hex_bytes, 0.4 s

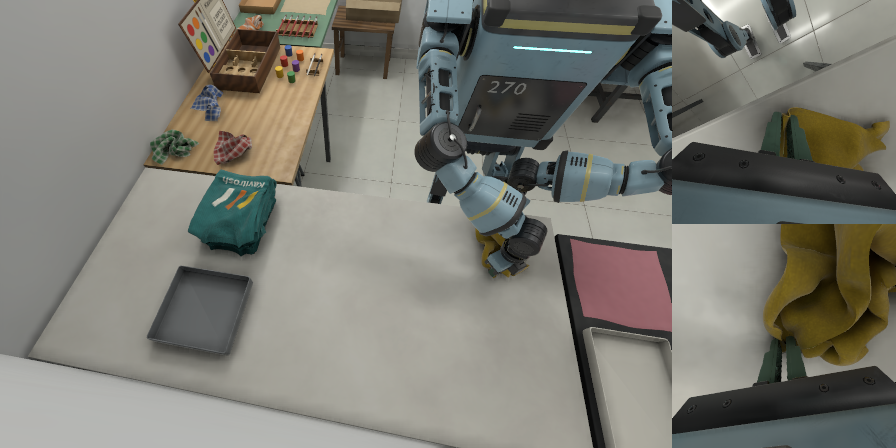R 446 925 384, 0 100 -1, 90 1 43, 8. L 490 920 579, 0 100 1, 66 1 -75, 10. Base. Camera 1741, -3 86 52, 100 3 0

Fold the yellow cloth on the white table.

7FE8217FE80B807800EBD800811801800800800E91800800800
